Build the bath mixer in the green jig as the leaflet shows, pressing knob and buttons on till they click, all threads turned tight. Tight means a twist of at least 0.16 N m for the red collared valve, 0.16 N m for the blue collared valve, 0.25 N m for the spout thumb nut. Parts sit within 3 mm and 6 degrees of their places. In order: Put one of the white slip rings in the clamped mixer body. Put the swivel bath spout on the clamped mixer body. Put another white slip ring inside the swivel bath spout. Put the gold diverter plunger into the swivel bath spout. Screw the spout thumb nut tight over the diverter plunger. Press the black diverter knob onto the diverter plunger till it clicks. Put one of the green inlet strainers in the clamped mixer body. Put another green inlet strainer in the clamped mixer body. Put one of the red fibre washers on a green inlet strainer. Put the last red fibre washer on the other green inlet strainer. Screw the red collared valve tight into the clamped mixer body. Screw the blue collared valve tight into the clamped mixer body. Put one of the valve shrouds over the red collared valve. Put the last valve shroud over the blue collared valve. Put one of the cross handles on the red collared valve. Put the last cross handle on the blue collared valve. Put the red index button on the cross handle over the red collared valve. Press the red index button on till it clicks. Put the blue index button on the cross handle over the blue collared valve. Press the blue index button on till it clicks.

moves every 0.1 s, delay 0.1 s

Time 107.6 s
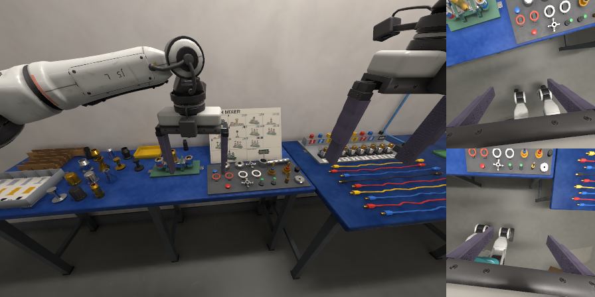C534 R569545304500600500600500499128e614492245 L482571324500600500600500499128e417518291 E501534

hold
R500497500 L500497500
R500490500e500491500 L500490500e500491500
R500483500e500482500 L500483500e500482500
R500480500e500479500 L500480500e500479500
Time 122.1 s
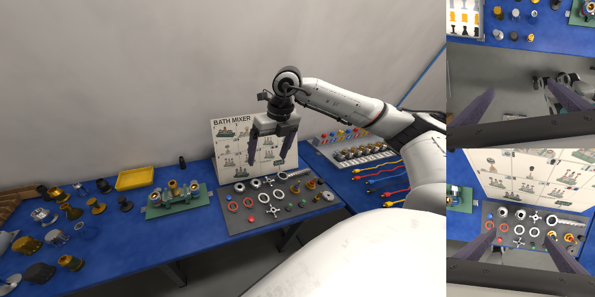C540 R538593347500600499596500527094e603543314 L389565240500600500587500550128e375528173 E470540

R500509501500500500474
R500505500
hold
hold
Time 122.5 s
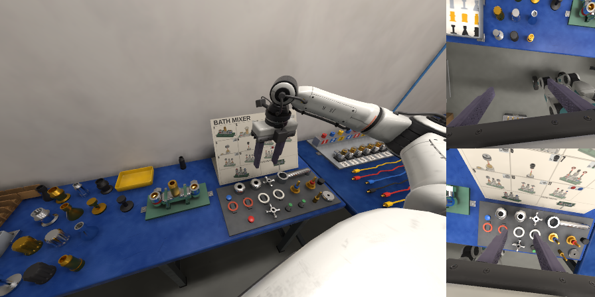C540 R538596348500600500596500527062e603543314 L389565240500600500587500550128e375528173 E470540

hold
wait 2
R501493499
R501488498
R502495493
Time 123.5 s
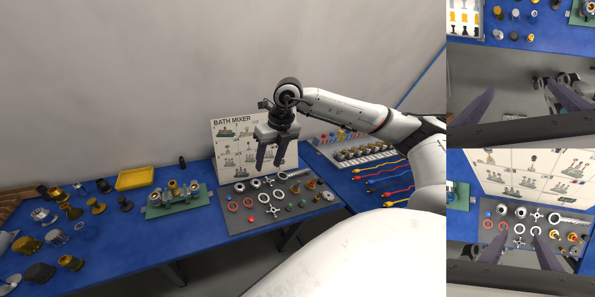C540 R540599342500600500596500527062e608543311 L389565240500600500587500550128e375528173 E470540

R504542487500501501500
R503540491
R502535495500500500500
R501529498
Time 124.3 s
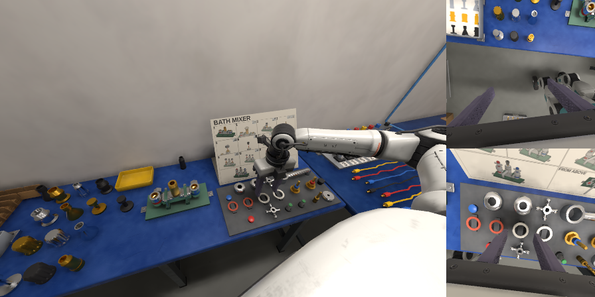C540 R541626337500600500596500526062e609547308 L389565240500600500587500550128e375528173 E470540

hold
R500500500
hold
R500501500
R500507500
R499514500
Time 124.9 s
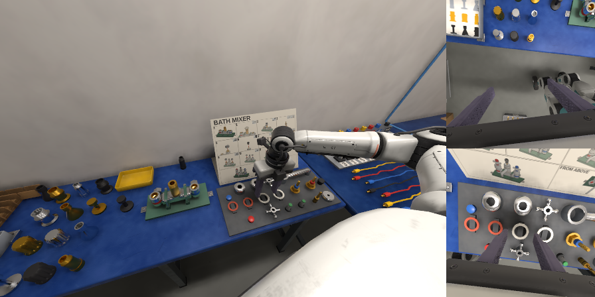C540 R541627337500600500596500527062e609547308 L389565240500600500587500550128e375528173 E470540

R500517500
R500517500
R500513499
R500508500
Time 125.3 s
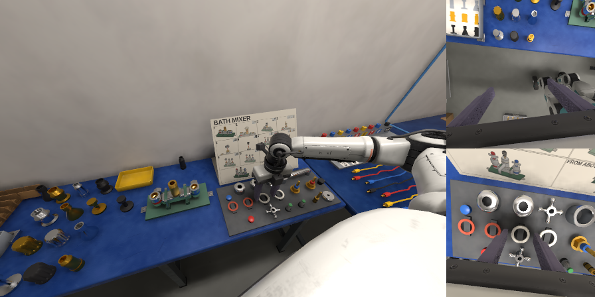C540 R541635337500600500596500527062e608549308 L389565240500600500587500550128e375528173 E470540

R500504500
hold
hold
hold
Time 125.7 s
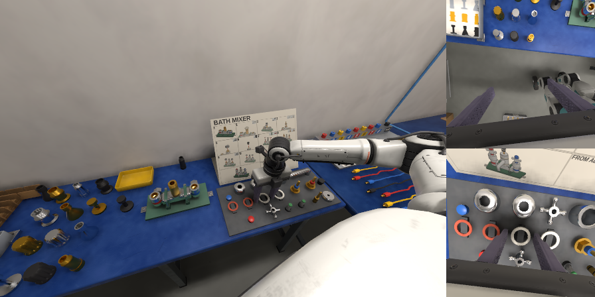C540 R541636337500600500596500527062e608550308 L389565240500600500587500550128e375528173 E470540

R500500500500500500481
hold
hold
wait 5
R499491500
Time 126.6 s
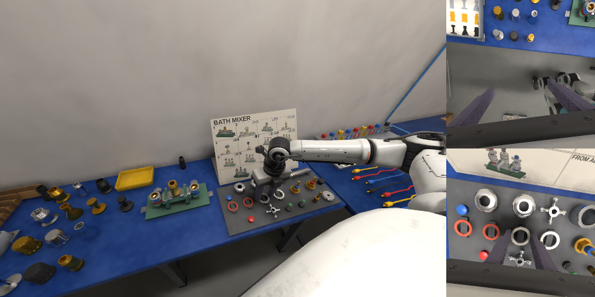C540 R541636337500600500596500527046e608550308 L389565240500600500587500550128e375528173 E470540

R495482500
R485478500
R474478499e484505514
R463478499e475509520
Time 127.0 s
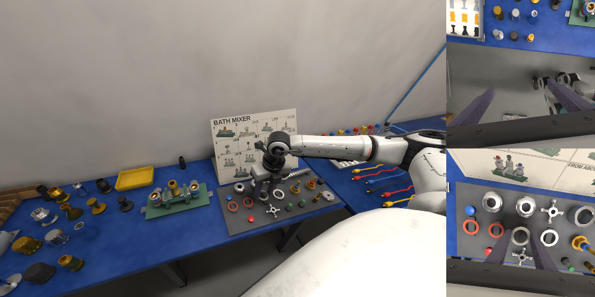C540 R537629337500600500596500527046e605550312 L389565240500600500587500550128e375528173 E470540

R456479499e465512524
R453482500
R452483499
R451483499
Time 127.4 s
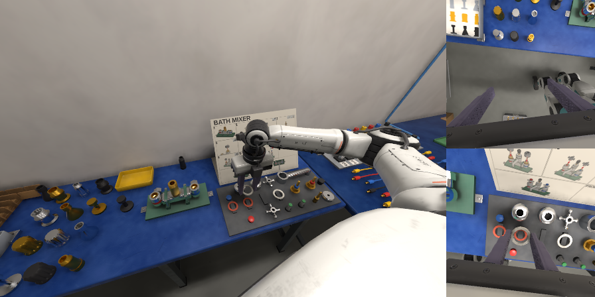C540 R517620336500600499596500527046e588555322 L389565240500600500587500550128e375528173 E470540

R451483499
R451484499
R451484499
R451484499
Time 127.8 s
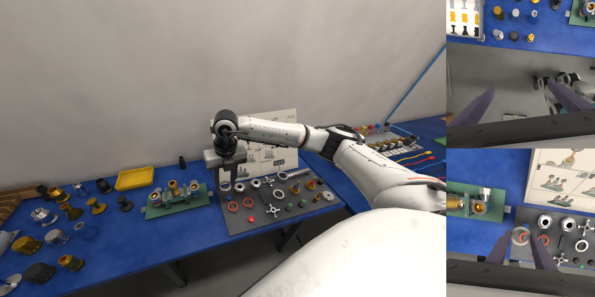C540 R495612336500600499596500526046e566557329 L389565240500600500587500550128e375528173 E470540

R451484498e453489507
R452484499501500501500e455482505
R453484499e455482502
R455487499e456489497
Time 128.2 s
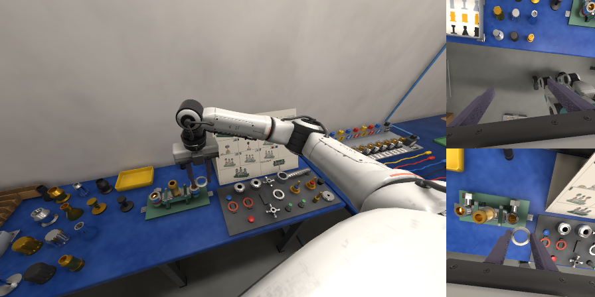C540 R474605336501600500596499527046e545550331 L389565240500600500587500550128e375528173 E470540

R459490499e460493494
R465494500e467494493
R472500500e472496493
R481506500e483498495
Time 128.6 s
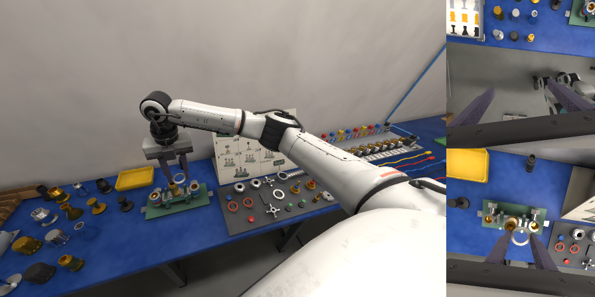C540 R457601335500600500596500527046e529547328 L389565240500600500587500550128e375528173 E470540

R489512500e491502497
R495513500e497506498
R498510500
R500505500
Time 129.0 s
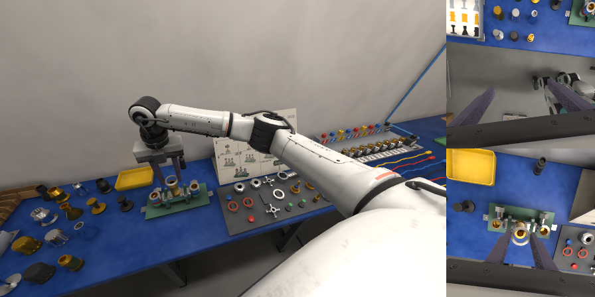C540 R452606335500600500596500527046e526549327 L389565240500600500587500550128e375528173 E470540

hold
hold
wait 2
R499501501
R499503501
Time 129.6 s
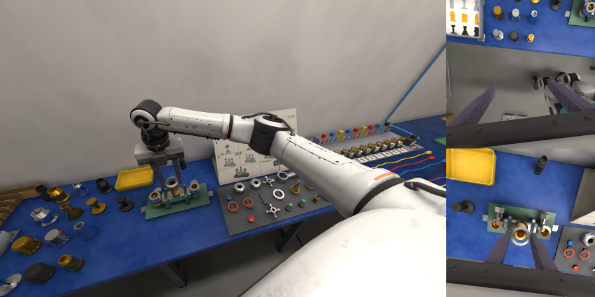C540 R452607335500600500596500527046e527549327 L389565240500600500587500550128e375528173 E470540

R500504501
R500505500
R500505500
R500505500
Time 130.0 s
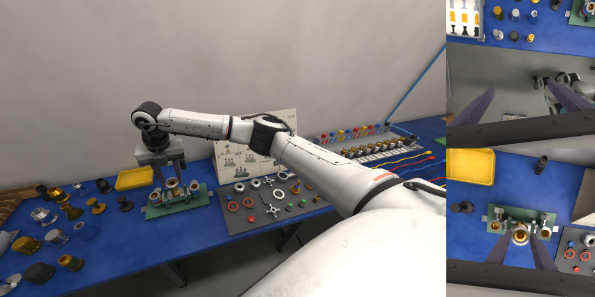C540 R452609336500600500596500527046e527550327 L389565240500600500587500550128e375528173 E470540

R500506500
R500506500
R500505500
R500505500
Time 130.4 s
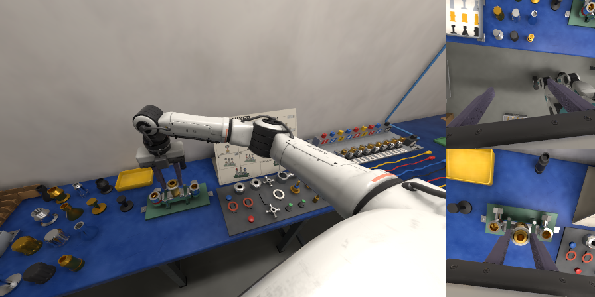C540 R452611336500600500596500527046e527551327 L389565240500600500587500550128e375528173 E470540

R500505500
R500505500
R500506500
R500506500
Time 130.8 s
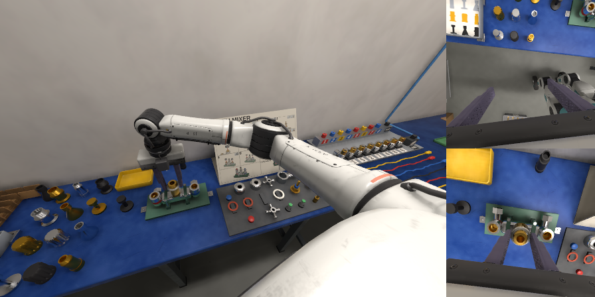C540 R452613336500600500596500527046e527552326 L389565240500600500587500550128e375528173 E470540

R500505500
R500505500
R500505500
R500505500
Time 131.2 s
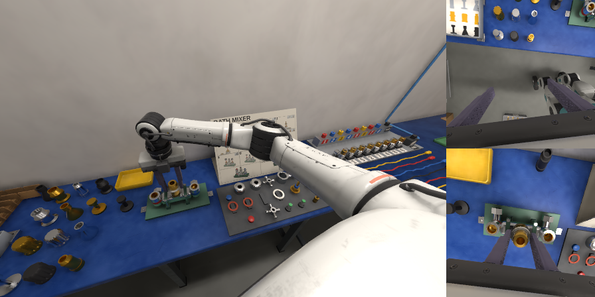C540 R452616336500600500596500527046e527553326 L389565240500600500587500550128e375528173 E470540

R500505500
R499505500
R499506500
R500506500
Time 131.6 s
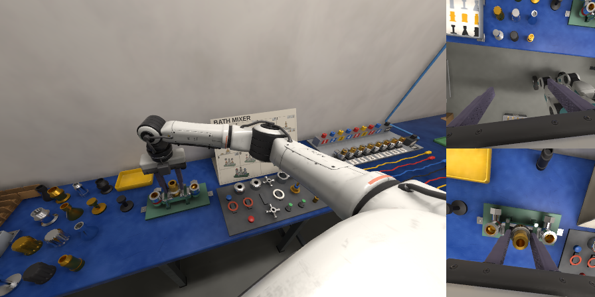C540 R452618336500600500596500527046e527554326 L389565240500600500587500550128e375528173 E470540

R501505500
R501505500
R500506500
R500506500
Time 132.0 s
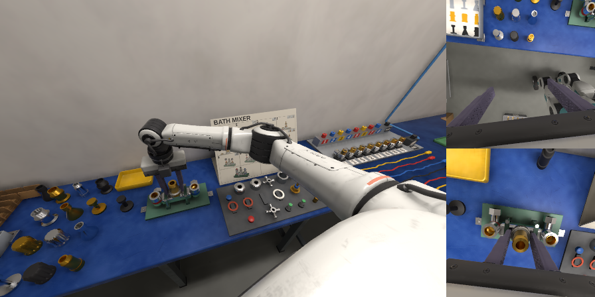C540 R452621336500600500596500526046e527555326 L389565240500600500587500550128e375528173 E470540

R500505500
R500504500
hold
hold
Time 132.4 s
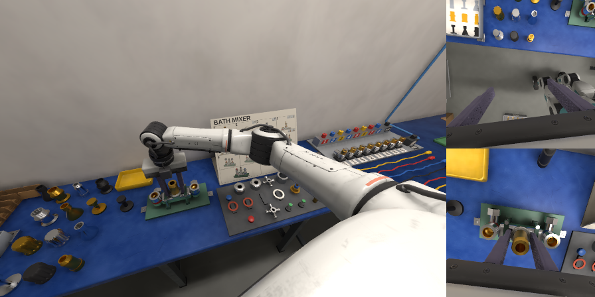C540 R452622336500600500596500527046e527556325 L389565240500600500587500550128e375528173 E470540

R500501500500500500518
hold
hold
hold
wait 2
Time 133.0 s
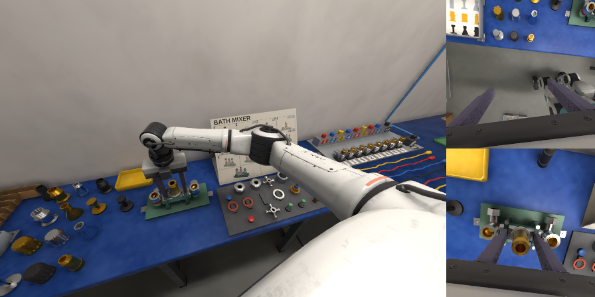C540 R452623336500600500596500527064e527556325 L389565240500600500587500550128e375528173 E470540

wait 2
R500490500
R500479500
R499469500
R501465500
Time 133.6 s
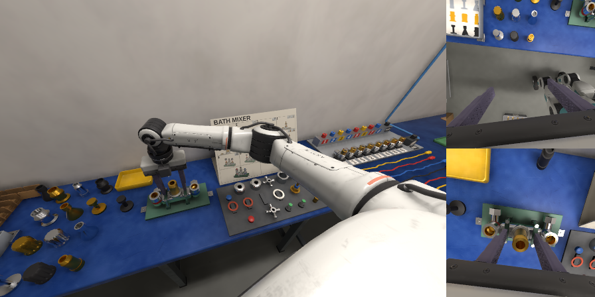C540 R452616336500600500596500527064e527552326 L389565240500600500587500550128e375528173 E470540

R506467501
R513474503500501500500
R526482506499504500500
R537489509499508499500e533503508
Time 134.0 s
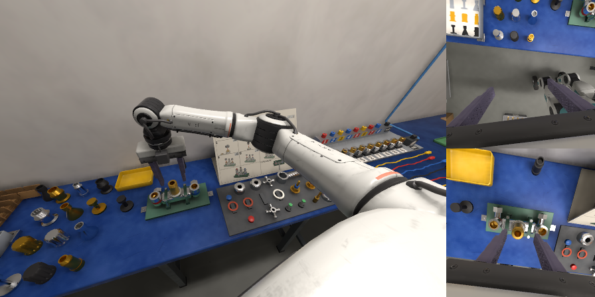C540 R456603337499600501597500525064e533547329 L389565240500600500587500550128e375528173 E470540

R546497511500514499500
R551503512500520500500
R553506512499523500500
R553508512499524499500
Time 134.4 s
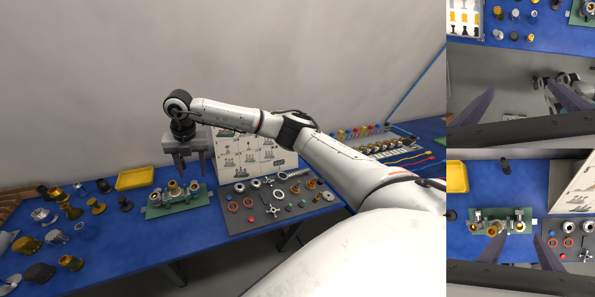C540 R477603341499600501600501501064e554551332 L389565240500600500587500550128e375528173 E470540

R552508512500524499500
R552508512500524499500
R552508512499524500500
R552508512499524500500
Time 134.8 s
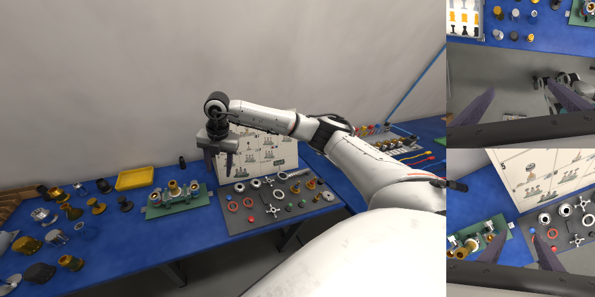C540 R501606347500600500593500464064e576552328 L389565240500600500587500550128e375528173 E470540

R553508512500524499500
R552508512500524499500
R552508512500525500500
R552507512500524500500
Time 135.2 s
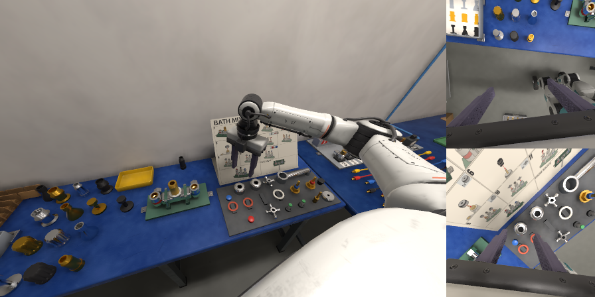C540 R524610352500600500574500432064e595549320 L389565240500600500587500550128e375528173 E470540

R553508512500524500500
R552508513500524500500
R551509512500522499500
R549510511500518499500
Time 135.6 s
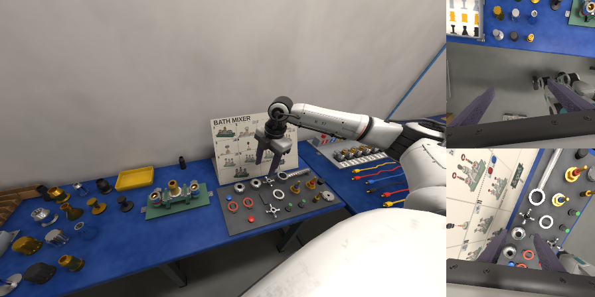C540 R547613357499600500544501410064e608544310 L389565240500600500587500550128e375528173 E470540

R542512510500512500500
R535514509500507500500
R524517506
R514518503
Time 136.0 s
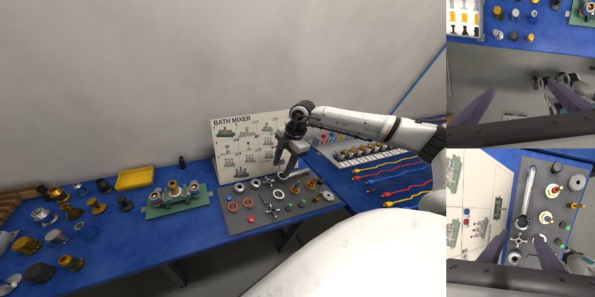C540 R565619361500600500528500404064e613541304 L389565240500600500587500550128e375528173 E470540

R506516501
R502512500
R500506500
hold
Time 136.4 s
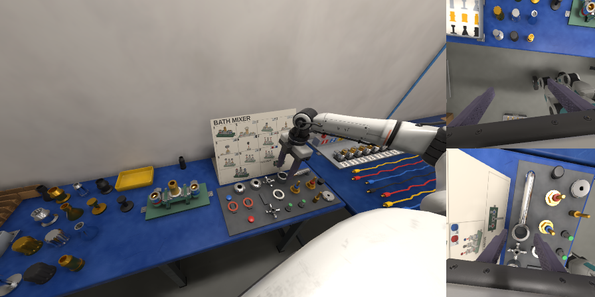C540 R567625362500600500529500404064e613542304 L389565240500600500587500550128e375528173 E470540

hold
hold
hold
R500509500500501500500
R500518500
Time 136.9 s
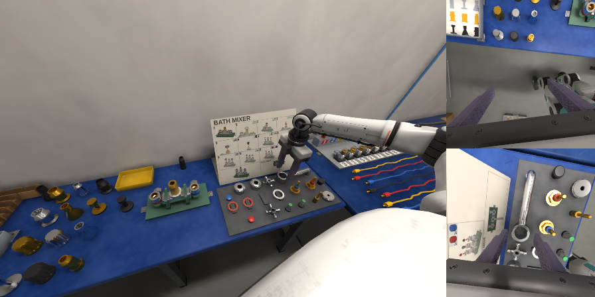C540 R567627362500600500528500404064e613542305 L389565240500600500587500550128e375528173 E470540

R500522500
R500521500
R500516500
R500511500
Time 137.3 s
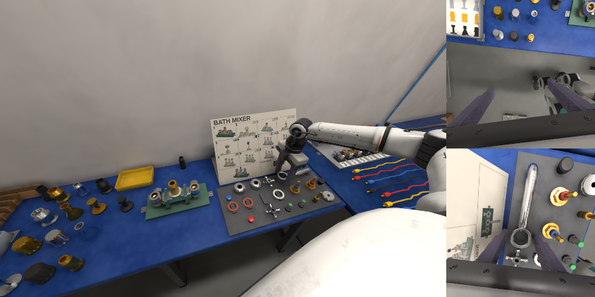C540 R567635362500600500528500404064e612545306 L389565240500600500587500550128e375528173 E470540

hold
R500501500
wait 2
R500500500500500500460
R500500500500500500460
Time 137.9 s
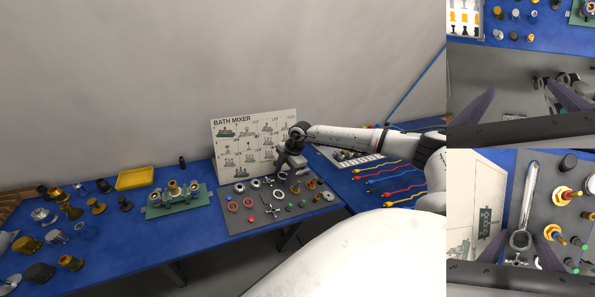C540 R567637362500600500528500404064e612545306 L389565240500600500587500550128e375528173 E470540

R500500500500500500460
R500500500500500500460
R500500500500500500490
R500500500500500500490
R500500500500500500490
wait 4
R499490500
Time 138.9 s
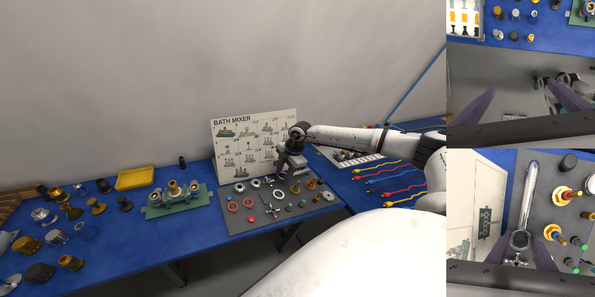C540 R567637362500600500528500404047e612545306 L389565240500600500587500550128e375528173 E470540

R497479500
R492470499
R484466496500501500500
R473468493500504500500
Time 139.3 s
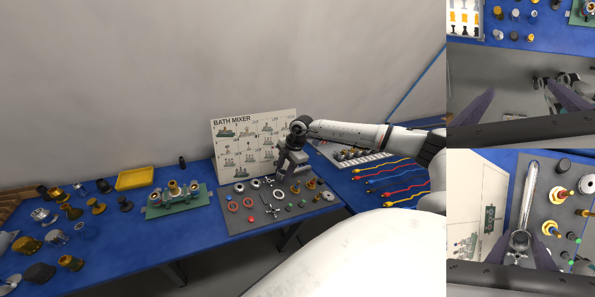C540 R565627361500600500527500404047e612543305 L389565240500600500587500550128e375528173 E470540

R463473491500508499500
R455479490500515499500
R451483489500520500500e478509520
R448486488500523501500e473509522
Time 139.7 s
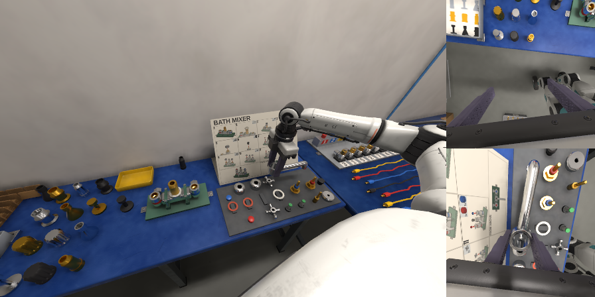C540 R547616357500600500510500400047e605546312 L389565240500600500587500550128e375528173 E470540

R447488488500524500500
R447489488500524500500
R448489488500524500500
R448489488500524500500
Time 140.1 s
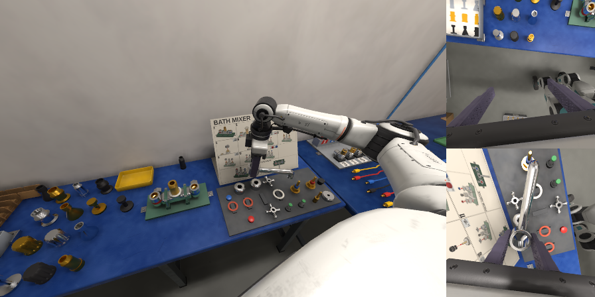C540 R524610352500600500474500403047e590551322 L389565240500600500587500550128e375528173 E470540

R447489488500525500500
R447489488500525500500
R448489487500524500500e453496514
R448489487500524500500e454489512
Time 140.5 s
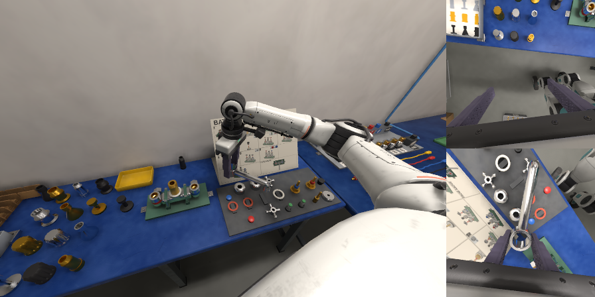C540 R501606347500600500440500420047e569553329 L389565240500600500587500550128e375528173 E470540

R447488488500524501500e454486509
R448489488500524501500e452488505
R448489488500524500500e450489501
R450491488500521500500
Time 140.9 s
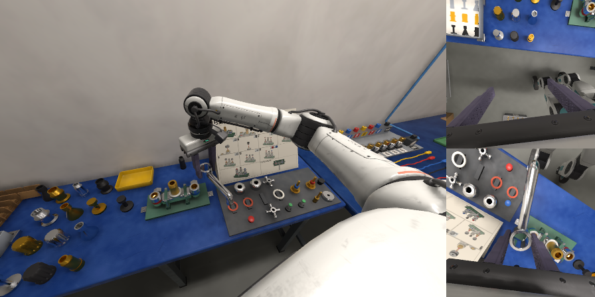C540 R477601341500600500415500447047e547548332 L389565240500600500587500550128e375528173 E470540

R453493489500518500500
R460497490500512501500
R467501492500506501500
R477507495500503500500
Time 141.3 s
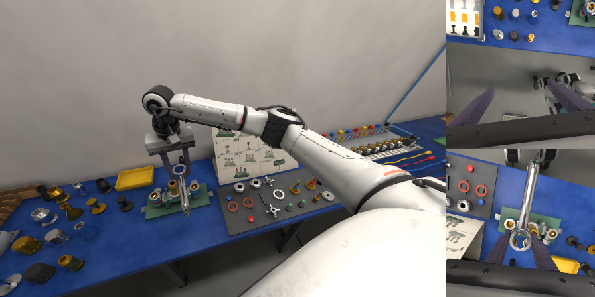C540 R458599337500600500405500468047e530546329 L389565240500600500587500550128e375528173 E470540

R485512497
R493513498
R499511499
R501506500
